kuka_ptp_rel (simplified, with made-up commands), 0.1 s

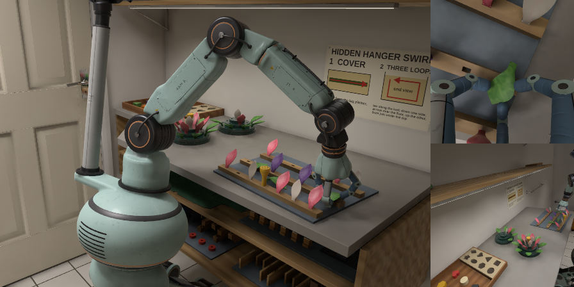R joints 81 31 94 31 55 16, 134 -526 26, 24 -1 -97, -41 -91 -9, 39, tips 0 -28 133, 24 14 132, -23 14 132. Torso joints 167. Base. Camera -830 -818 499, 77 55 -32, 59 -81 2

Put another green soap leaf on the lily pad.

PTP_REL {A1 0.08, A2 -0.34, A3 -0.22, A4 -0.20, A5 0.51, A6 0.28}
GRIP(24.1)
